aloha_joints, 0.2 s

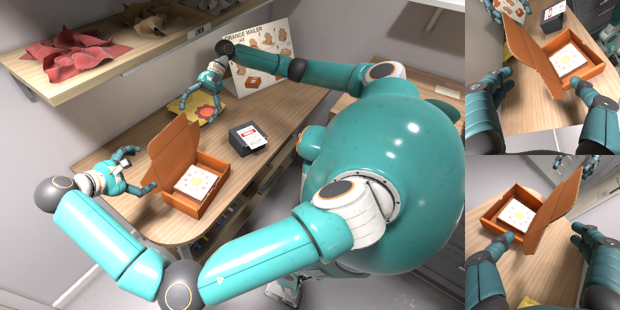R joints 73 38 -35 80 102 -72 6, 547 17 1031, -1 81 -59, 77 38 51, 92, tips 0 -55 146, 12 54 147, -12 54 147. L joints 58 63 -19 68 119 -93 -21, 538 293 1030, 4 -81 -59, -79 34 -52, 92, tips 0 54 146, 12 -55 147, -12 -55 147. Torso joints 467. Base. Camera 118 538 1582, 32 -57 -76, -87 -50 2
[1.015, 1.097, -0.334, 1.185, 2.071, -1.631, -0.374, 0.73, 0.000, 0.054, 0.146, 0.012, -0.055, 0.147, -0.012, -0.055, 0.147, 1.281, 0.657, -0.619, 1.398, 1.782, -1.262, 0.098, 0.73, 0.000, -0.055, 0.146, 0.012, 0.054, 0.147, -0.012, 0.054, 0.147, 0.467, 0.000, 0.000, 0.000]

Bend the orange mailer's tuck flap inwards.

[1.050, 1.087, -0.373, 1.190, 2.073, -1.616, -0.368, 0.67, 0.000, 0.055, 0.145, 0.012, -0.053, 0.146, -0.012, -0.053, 0.146, 1.314, 0.622, -0.634, 1.361, 1.770, -1.265, 0.095, 0.66, 0.000, -0.056, 0.146, 0.012, 0.051, 0.147, -0.012, 0.052, 0.147, 0.466, 0.000, 0.000, 0.000]
